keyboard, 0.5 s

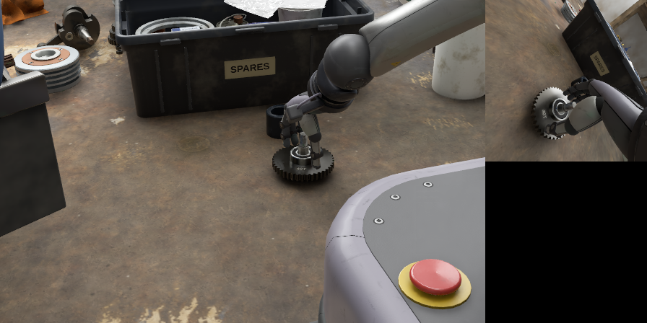R 70 522 907, 0 100 1, -45 -1 89, 62, tips 12 2 105, 18 77 106, 4 77 105, -10 77 102. Camera 561, -2 51 86, 100 4 0

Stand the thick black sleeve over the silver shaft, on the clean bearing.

> r52 w6 i1 j1 index -1 0 0
